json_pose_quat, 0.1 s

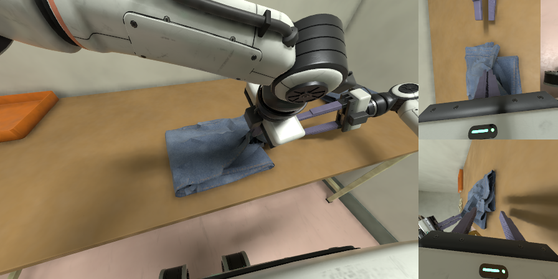R 461 -389 870, 20 88 -44, -9 -43 -90, 69. L 413 -194 920, 49 -22 -84, -87 -19 -46, 3. Base. Head -10 46. Camera 149 -14 1187, 68 -12 -72, -17 -98 0
{"right": {"position": [0.461, -0.389, 0.870], "rotation": [0.525, -0.844, 0.088, -0.061], "gripper": 0.069}, "left": {"position": [0.413, -0.194, 0.920], "rotation": [0.082, -0.721, 0.633, -0.270], "gripper": 0.003}, "base": [0.000, 0.000, 0.000], "head": [-0.174, 0.803]}

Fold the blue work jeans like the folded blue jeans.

{"right": {"rotation": [0.525, -0.844, 0.089, -0.061], "gripper": 0.071}, "left": {"position": [0.413, -0.195, 0.920], "rotation": [0.082, -0.721, 0.633, -0.271], "gripper": 0.000}, "base": [0.000, 0.000, 0.001]}
